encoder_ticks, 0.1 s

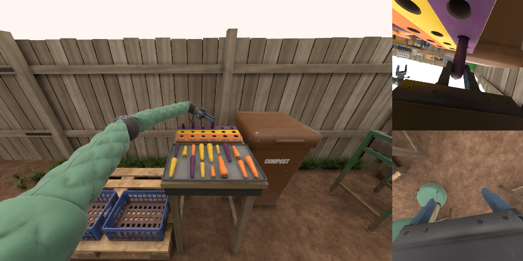R joints 35 126 -26 124 122 -85 13, 426 -606 295, 0 0 -100, 0 -100 0, 110. L joints 88 24 -93 46 -23 71 -86, 1054 88 121, -5 -91 -41, 100 -5 0, 28. Torso joints 511. Base. Head 12 27. Camera 150 16 499, 87 19 -46, 21 -98 0
2442,3484,1753,3454,3434,1083,2201,110,3055,2323,990,2571,1787,2858,1070,28,511,0,0,2048,2187,2356

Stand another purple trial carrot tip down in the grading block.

2442,3484,1752,3455,3434,1084,2201,110,3052,2323,990,2570,1786,2858,1070,43,510,0,0,2048,2186,2357
